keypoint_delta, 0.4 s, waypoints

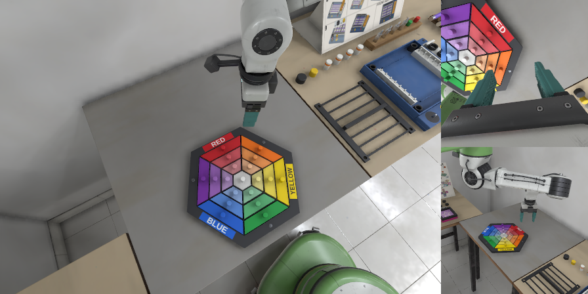R 69 455 308, 0 100 0, 1 0 100, 70. Base. Head -45 66. Camera 606, 0 91 41, 100 0 0

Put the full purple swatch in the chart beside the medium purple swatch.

R502500502499499501500499501 B500500500
